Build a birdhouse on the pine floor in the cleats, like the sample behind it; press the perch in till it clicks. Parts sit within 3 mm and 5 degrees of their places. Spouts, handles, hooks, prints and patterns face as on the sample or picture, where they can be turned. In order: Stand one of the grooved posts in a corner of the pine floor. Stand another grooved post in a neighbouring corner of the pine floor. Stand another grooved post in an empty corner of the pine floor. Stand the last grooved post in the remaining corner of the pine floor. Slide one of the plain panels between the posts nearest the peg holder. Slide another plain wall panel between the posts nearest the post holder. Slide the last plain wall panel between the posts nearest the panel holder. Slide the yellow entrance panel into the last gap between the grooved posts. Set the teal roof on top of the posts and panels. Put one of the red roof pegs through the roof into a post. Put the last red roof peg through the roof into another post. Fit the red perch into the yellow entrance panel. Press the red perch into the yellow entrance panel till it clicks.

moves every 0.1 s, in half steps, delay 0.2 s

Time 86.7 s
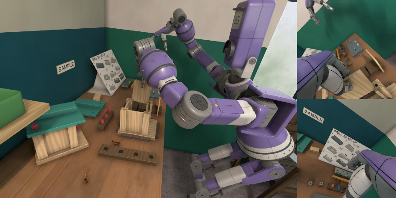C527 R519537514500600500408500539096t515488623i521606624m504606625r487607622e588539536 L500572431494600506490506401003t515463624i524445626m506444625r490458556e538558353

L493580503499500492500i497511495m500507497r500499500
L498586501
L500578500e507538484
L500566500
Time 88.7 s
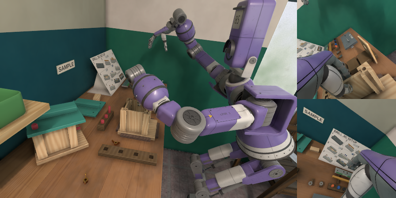C527 R519537514500600500408500539096t515488623i521606624m504606625r487607622e589539536 L498595431501600506491506401013t514468624i523440625m507439625r490457557e538569352

L520476524500468500500i501499500r500501505e506478483
L524496527500462500500r500500503
L528502528500462500500
L528504528500462500500r500500501
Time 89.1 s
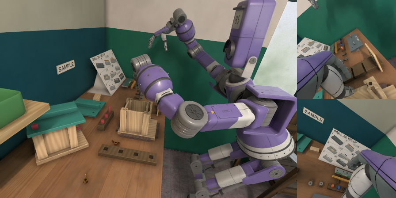C527 R519537514500600500408500539096t515488623i521606624m504606625r487607622e589538536 L501586435500600506507506400021t515472624i523435625m506435625r490460565e539564350

L527506530500460500500
L527506530502460499500
L526506528502460499500
L526504528500460500500
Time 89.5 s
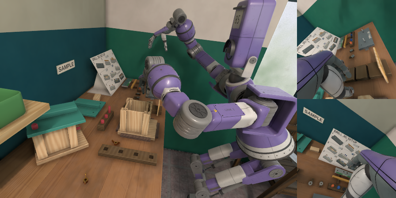C527 R519537514500600500408500539096t515488623i521606624m504606625r487607622e589538536 L507587440498600505535505406022t515472624i524435625m506435625r490460566e539562349

L528506528500460500500
L529506529500460500500
L526506528500460500500
L527504530500462500500e490478540
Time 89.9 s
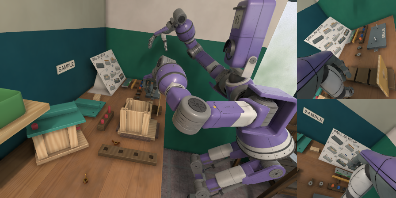C527 R519537514500600500408500539096t515488623i521606624m504606625r487607622e589538536 L513588446497600505560506420022t515472624i524435625m506435625r490460566e538560353

L527504530500462500500e491476547
L526506528500462500500e491482553
L526506528500460500500e492484555
L527506530500460500500e493482565
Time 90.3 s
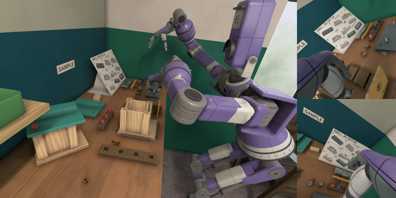C527 R519537514500600500408500539096t515488623i521606624m504606625r487607622e589538536 L519589453495600503582506443022t515472624i524435625m506435625r490460566e536555362

L527504530500462500500
L529506529500460500500
L526504528500462500500
L522504523500468500500e507478562
